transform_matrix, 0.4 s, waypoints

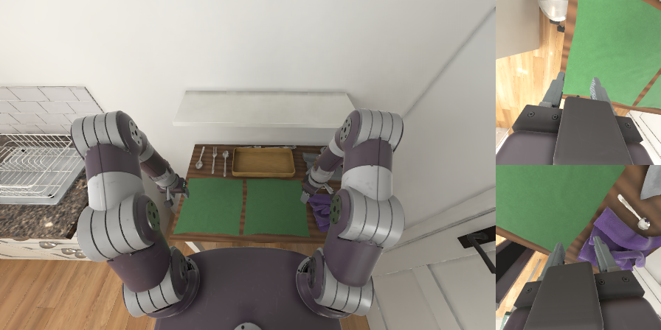R 403 -269 126, 0 0 -100, 66 -75 0, 56. L 402 298 138, 12 1 -99, 1 -100 -1, 51. Base. Head 0 52. Camera 18 0 845, 61 0 -79, 0 -100 0
right matrix: 0.752 0.659 0.000 0.403 0.659 -0.752 -0.001 -0.269 -0.001 0.001 -1.000 0.126; gripper: 0.056
left matrix: 0.992 0.010 0.124 0.402 0.009 -1.000 0.008 0.298 0.124 -0.007 -0.992 0.138; gripper: 0.051
base: 0.000 0.000 0.000
head: 0.001 0.908

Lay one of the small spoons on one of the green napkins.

right matrix: 0.581 0.814 0.001 0.432 0.814 -0.581 -0.005 -0.303 -0.004 0.004 -1.000 0.117; gripper: 0.049
left matrix: 0.985 0.014 0.173 0.455 0.013 -1.000 0.004 0.234 0.173 -0.002 -0.985 0.133; gripper: 0.043
